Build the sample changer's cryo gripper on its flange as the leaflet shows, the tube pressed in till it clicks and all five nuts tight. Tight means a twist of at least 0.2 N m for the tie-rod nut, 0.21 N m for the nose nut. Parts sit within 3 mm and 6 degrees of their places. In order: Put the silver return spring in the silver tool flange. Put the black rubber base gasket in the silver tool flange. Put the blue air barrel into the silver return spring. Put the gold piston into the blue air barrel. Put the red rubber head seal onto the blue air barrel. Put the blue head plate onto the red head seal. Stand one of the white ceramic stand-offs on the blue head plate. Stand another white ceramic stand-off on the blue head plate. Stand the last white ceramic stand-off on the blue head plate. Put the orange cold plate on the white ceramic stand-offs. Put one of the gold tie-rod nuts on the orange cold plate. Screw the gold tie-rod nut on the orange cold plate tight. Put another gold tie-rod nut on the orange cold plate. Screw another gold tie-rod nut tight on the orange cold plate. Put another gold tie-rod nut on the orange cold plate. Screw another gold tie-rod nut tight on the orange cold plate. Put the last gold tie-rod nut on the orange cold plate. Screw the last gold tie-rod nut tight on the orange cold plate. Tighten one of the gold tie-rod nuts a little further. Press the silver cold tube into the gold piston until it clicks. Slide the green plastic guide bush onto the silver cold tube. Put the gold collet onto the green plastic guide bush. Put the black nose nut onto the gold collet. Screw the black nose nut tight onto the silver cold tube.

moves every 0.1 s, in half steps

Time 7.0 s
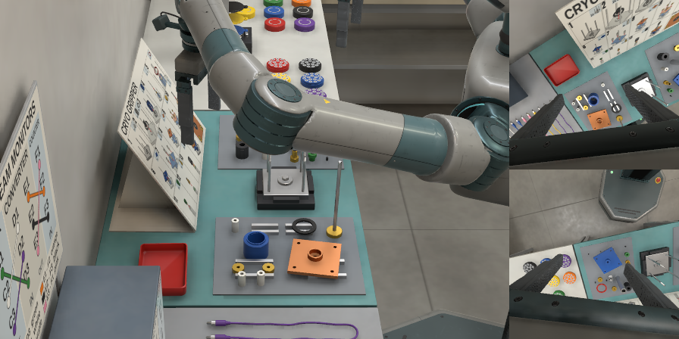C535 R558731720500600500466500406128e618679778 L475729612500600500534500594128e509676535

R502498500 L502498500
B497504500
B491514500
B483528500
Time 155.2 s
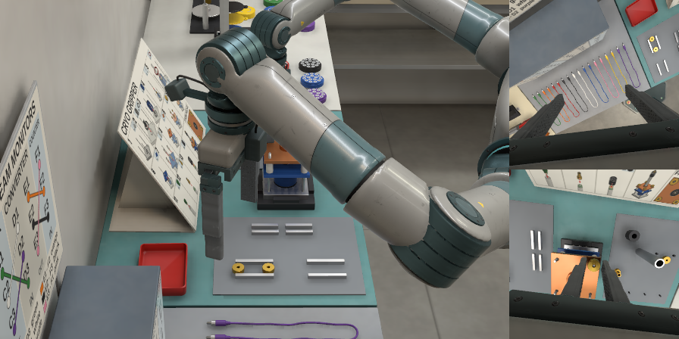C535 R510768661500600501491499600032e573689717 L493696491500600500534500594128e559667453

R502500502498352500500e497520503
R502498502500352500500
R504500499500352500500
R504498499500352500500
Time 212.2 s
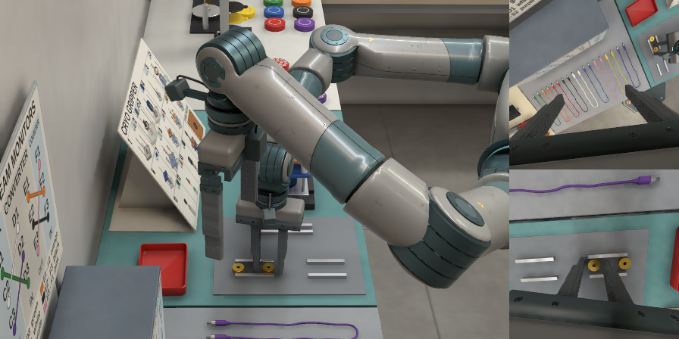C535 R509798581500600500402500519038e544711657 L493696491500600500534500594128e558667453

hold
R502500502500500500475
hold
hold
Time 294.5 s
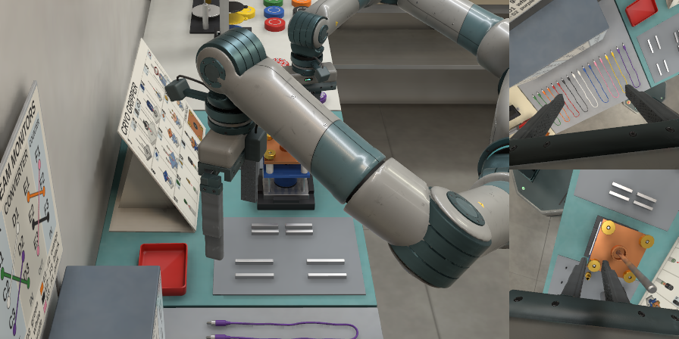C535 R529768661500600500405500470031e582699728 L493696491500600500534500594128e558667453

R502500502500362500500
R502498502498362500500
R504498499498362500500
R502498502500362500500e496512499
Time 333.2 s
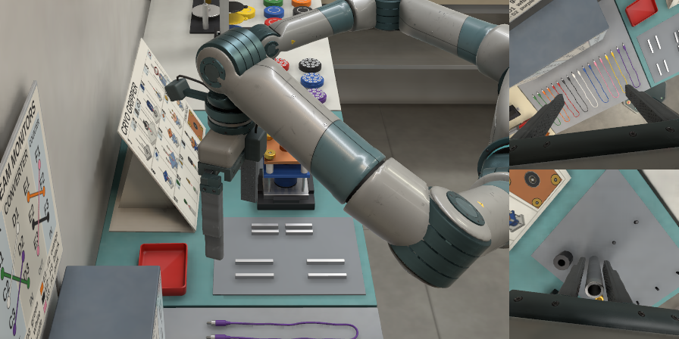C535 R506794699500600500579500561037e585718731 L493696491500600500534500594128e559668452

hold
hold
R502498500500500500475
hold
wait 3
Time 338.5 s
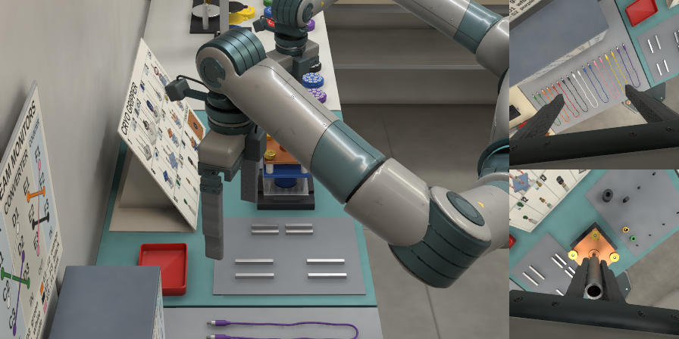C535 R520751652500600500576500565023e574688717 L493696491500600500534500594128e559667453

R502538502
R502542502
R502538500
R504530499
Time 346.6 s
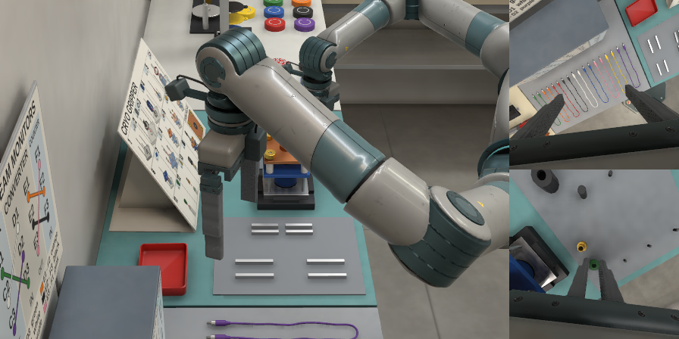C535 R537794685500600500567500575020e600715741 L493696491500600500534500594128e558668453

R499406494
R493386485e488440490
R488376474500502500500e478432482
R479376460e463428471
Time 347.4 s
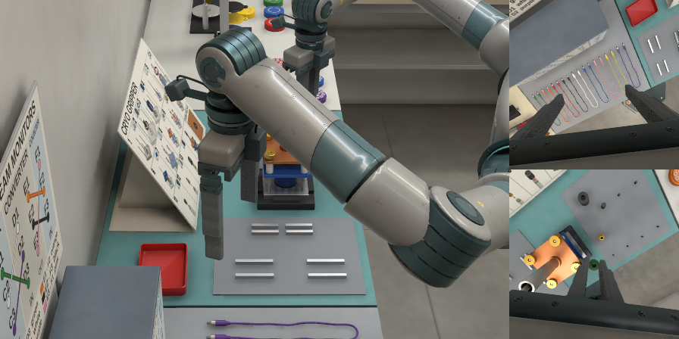C535 R530756672500600500567500574020e591695734 L493696491500600500534500594128e558668453

R464390430
R464390430
R464392430
R467396433500502500500
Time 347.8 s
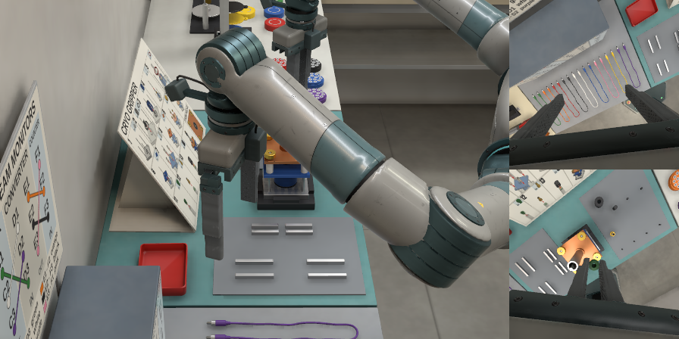C535 R525741662500600501568500573020e582685724 L493696491500600500534500594128e558668453

R468404439
R477422452
R484444465
R491466479
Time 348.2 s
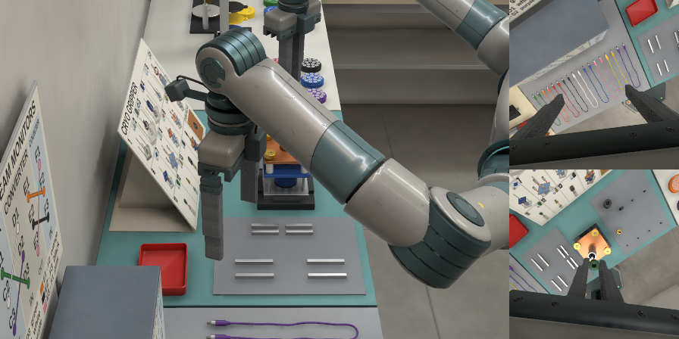C535 R520727652500600501569500573020e576677714 L493696491500600500534500594128e558668453

hold
hold
hold
hold
R502512502
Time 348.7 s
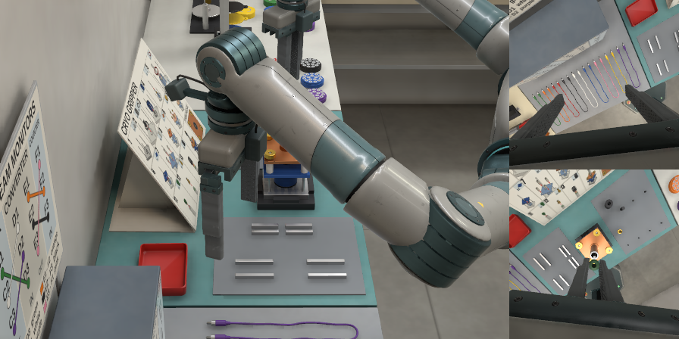C535 R519725651500600500569500573020e576676713 L493696491500600500534500594128e558667453

R503526503
R503536503
R503538503
R502532502
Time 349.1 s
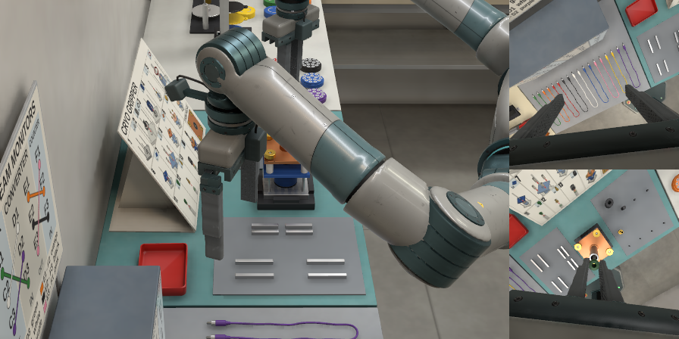C535 R519731652500600501569500573020e575678714 L493696491500600500534500594128e558668453

R502526502
R502520502
R502518502
R502512502
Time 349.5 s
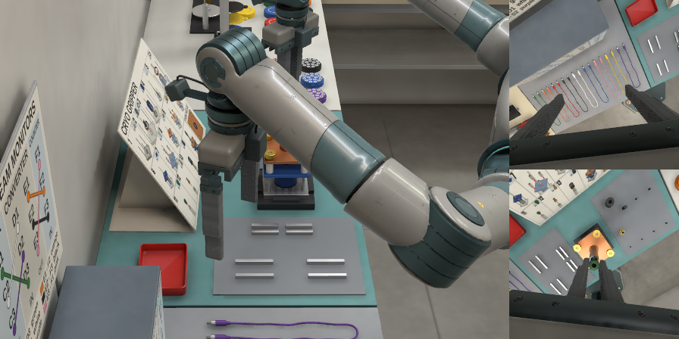C535 R519735652500600501568500573020e575681715 L493696491500600500534500594128e558668453

hold
hold
hold
R502504502
R502510502e498502500
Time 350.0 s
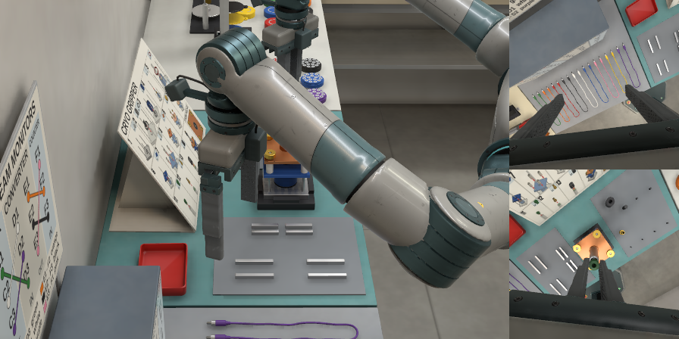C535 R519735652500600501569500573020e575681715 L493696491500600500534500594128e558668453

R502514502e498504500
R502514502
R504514501
R504514499
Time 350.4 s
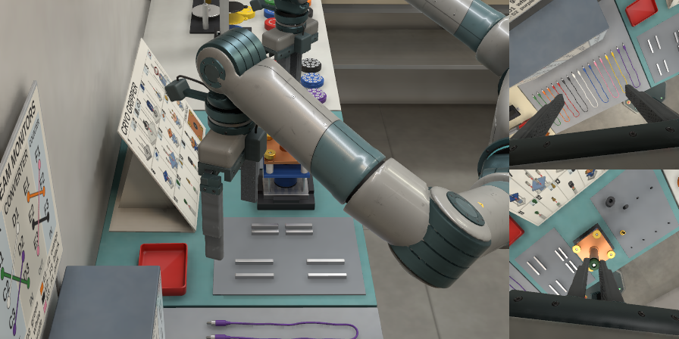C535 R519738652500600501569500573020e575682715 L493696491500600500534500594128e558668453

hold
hold
R502510502
hold
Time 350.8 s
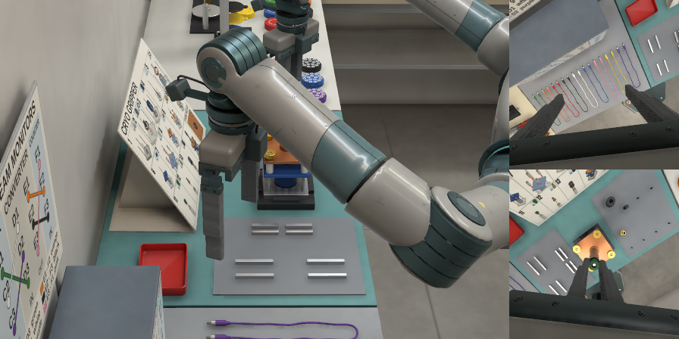C535 R519738651499600501568500573020e575682715 L493696491500600500534500594128e558667453

hold
R502500502
R502494502
hold
R502496502
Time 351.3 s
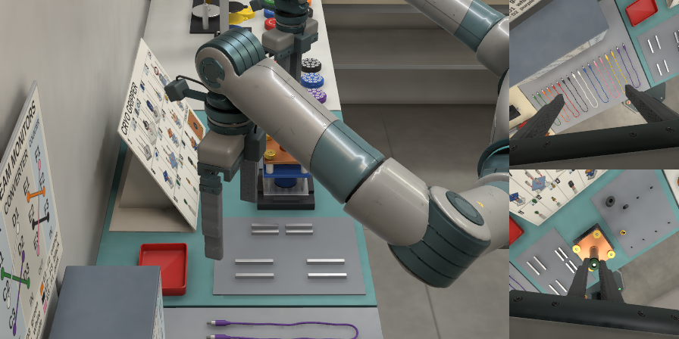C535 R519738652500600500569500573020e575682715 L493696491500600500534500594128e558667453

R502502502
R504508501
hold
R502508502
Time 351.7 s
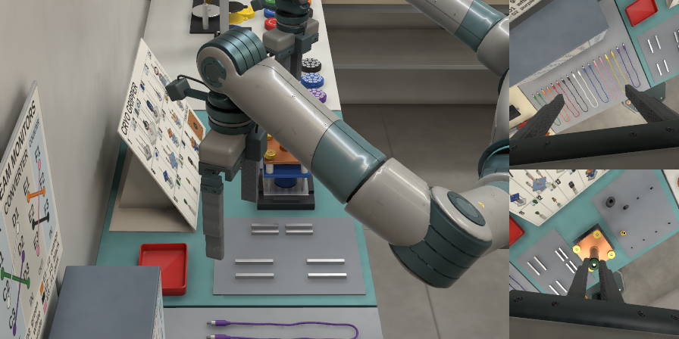C535 R519738652499600500569500573020e575682715 L493696491500600500534500594128e558667453

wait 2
R502500502
R502492502
R504494501
R504498501
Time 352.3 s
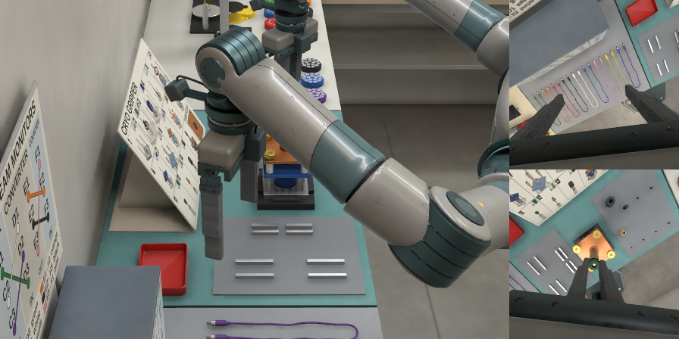C535 R519738652500600500569500573020e575682715 L493696491500600500534500594128e558667453

R504504501
R504510501
hold
hold
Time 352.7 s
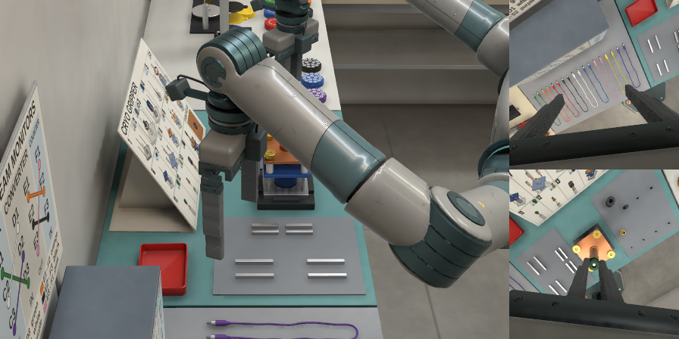C535 R519738652499600501569500573020e575682715 L493696491500600500534500594128e558667453

hold
R502492502
R502474502
R502452502
R504436499
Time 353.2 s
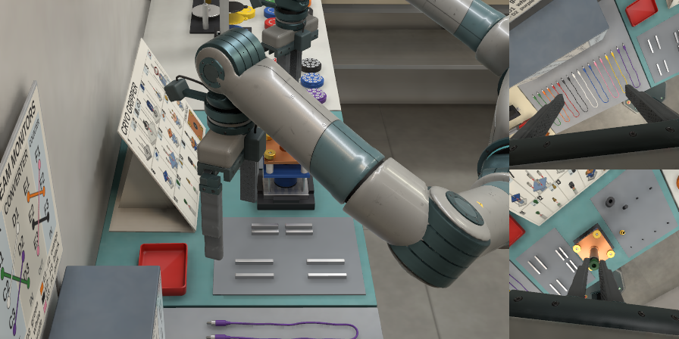C535 R519735652500600500569500573020e575680715 L493696491500600500534500594128e558667453

R504436499
R504446499
R502464502
hold
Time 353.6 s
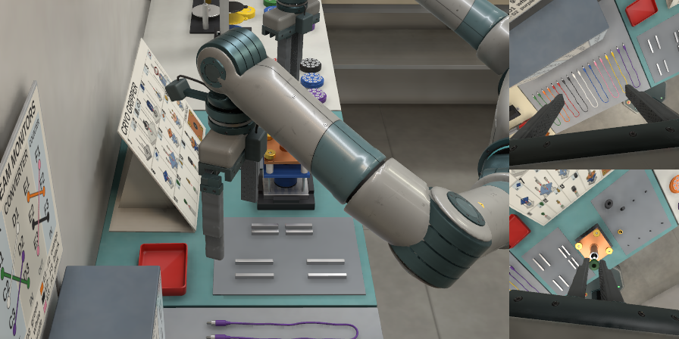C535 R519726651500600501569500573020e576676713 L493696491500600500534500594128e558667453

hold
hold
hold
R502512502
R502526502
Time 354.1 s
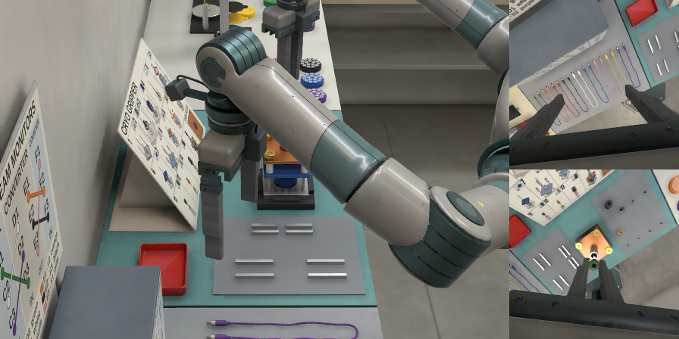C535 R519726651500600501568500573020e576676713 L493696491500600500534500594128e558667453

R502544502
R502552502
R504548501
R504538501
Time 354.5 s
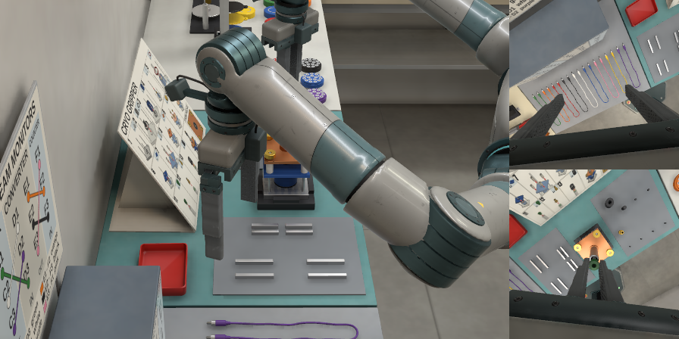C535 R519733652500600501569500573020e575680714 L493696491500600500534500594128e558667453

R504526501
R502530502
R501534504
R500532502
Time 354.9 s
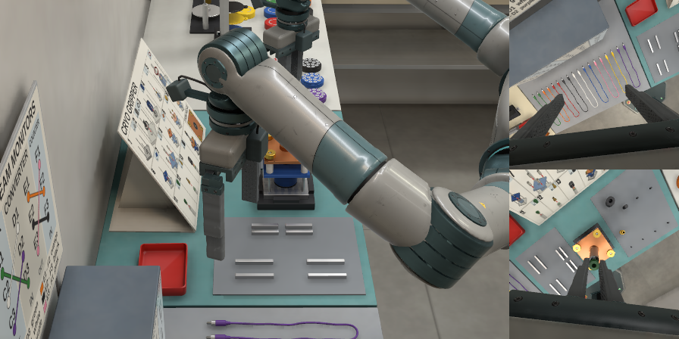C535 R519738652500600501568500573020e575682715 L493696491500600500534500594128e558668453

R502510502
hold
hold
hold
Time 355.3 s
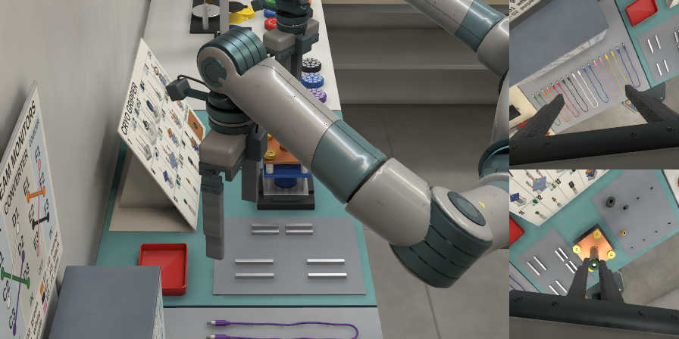C535 R519738652499600501568500573020e575682715 L493696491500600500534500594128e558667453

hold
R502498502
R502492502
hold
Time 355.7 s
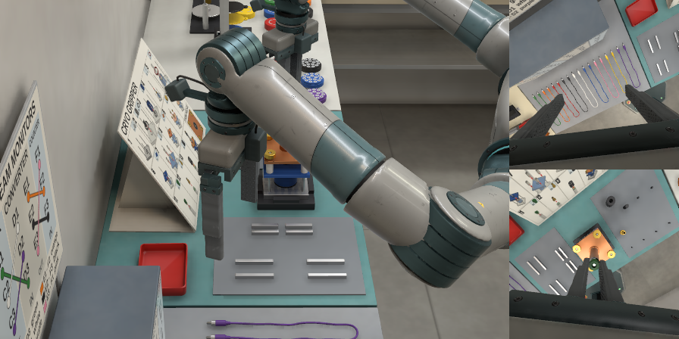C535 R519738652500600500569500573020e575682715 L493696491500600500534500594128e558667453

R502496502
R502502500
R502508500
R502508500
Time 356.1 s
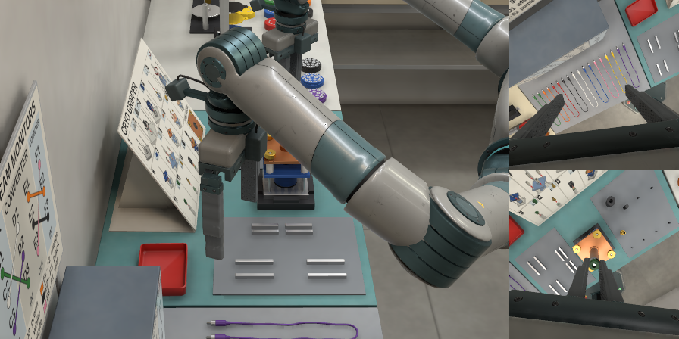C535 R519738652500600501569500573020e574682715 L493696491500600500534500594128e558667453

hold
hold
R502498502
R502492502
R505492503
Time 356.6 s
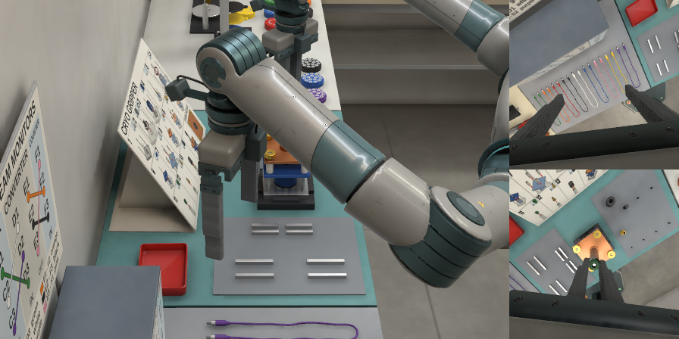C535 R519738652500600501569500573020e574682715 L493696491500600500534500594128e558667453

R507496503
R507504503
R506510501
R504510501
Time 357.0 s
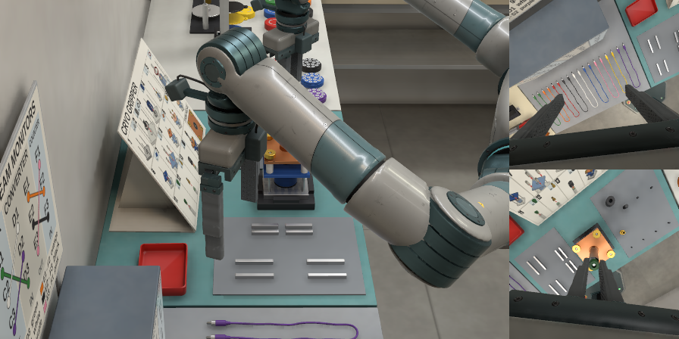C535 R520738652500600501569500573020e575682716 L493696491500600500534500594128e559667453

hold
hold
R502490502
R502474502
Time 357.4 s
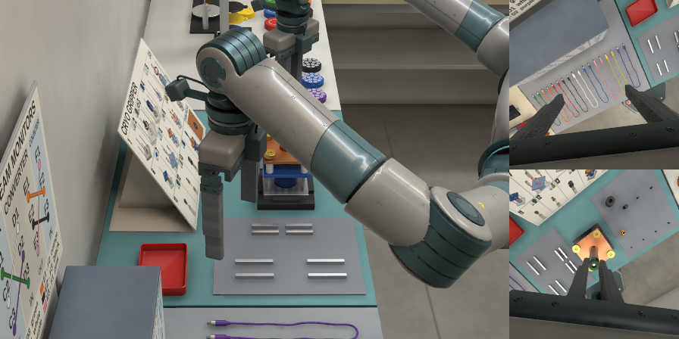C535 R520738652500600501569500573020e575682715 L493696491500600500534500594128e558667453

R502452502
R502436502e505464487
R502436500e503464485
R502446500e503470487
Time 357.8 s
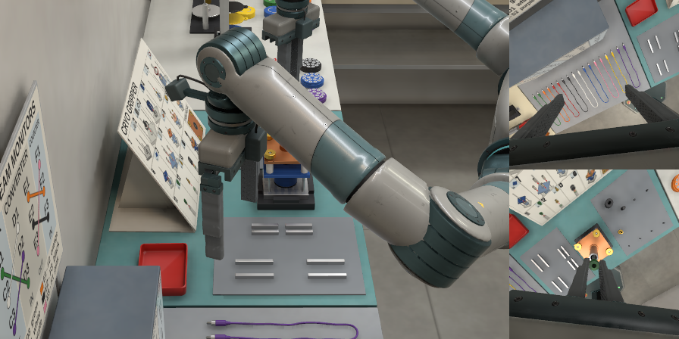C535 R520729652500600500569500573020e576678714 L493696491500600500534500594128e559668453

R502464500
hold
hold
hold
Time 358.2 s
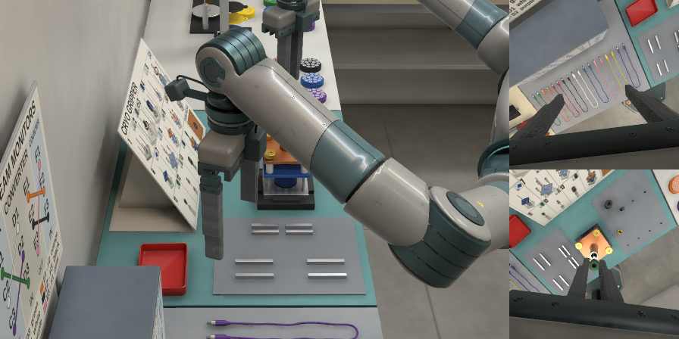C535 R519725652500600501569500573020e576675713 L493696491500600500534500594128e558667453

hold
R502512502
R502526502
R502544502
R502552502
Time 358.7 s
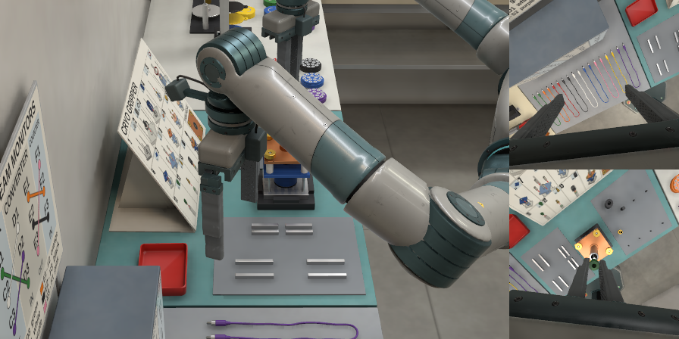C535 R519729652500600501569500573020e576677714 L493696491500600500534500594128e558667453

R502548502
R502538502
R504526501498500500500
R504528501
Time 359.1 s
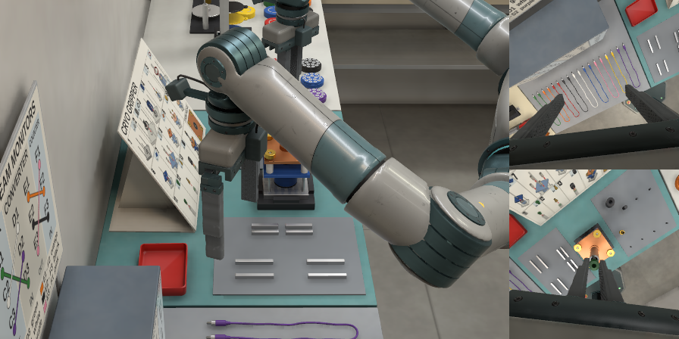C535 R519734651499600500569500573020e575680715 L493696491500600500534500594128e558667453

R503534503
R501538504
R501524504
R504502501500500500500
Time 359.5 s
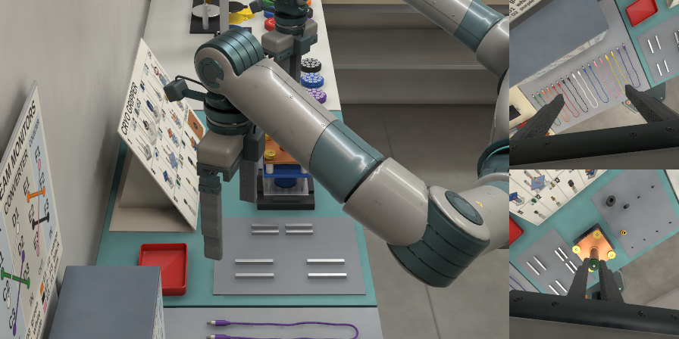C535 R519739652500600500569500573020e575683716 L493696491500600500534500594128e558667453

hold
hold
hold
hold
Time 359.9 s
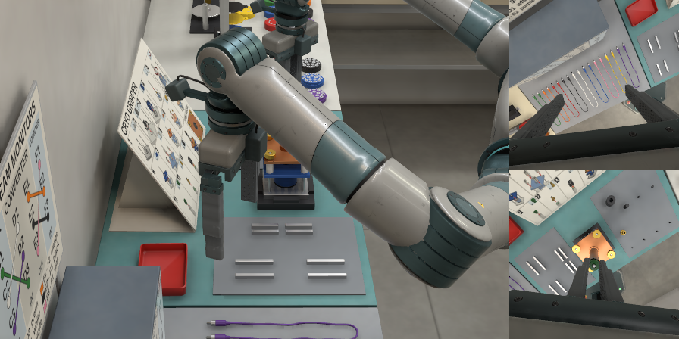C535 R519739652500600500569500573020e575683716 L493696491500600500534500594128e559668453

R502502502
R502506502
R504510501
R504512501
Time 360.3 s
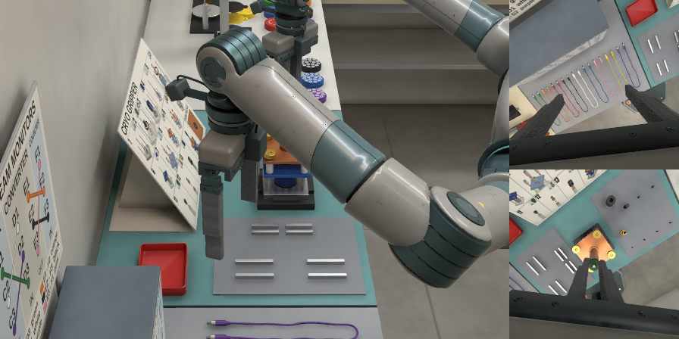C535 R519740652500600500569500573020e575683716 L493696491500600500534500594128e558667453

R502510502
R502504502500500500511
hold
hold
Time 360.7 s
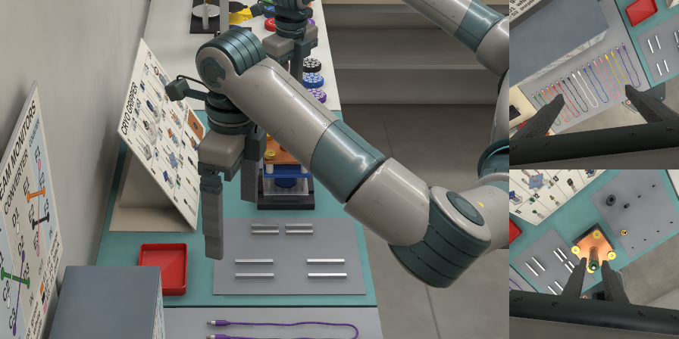C535 R519741652500600500569500573031e575684716 L493696491500600500534500594128e558667453

hold
R502484502
R503466503
R504448511
R509444523500502500500
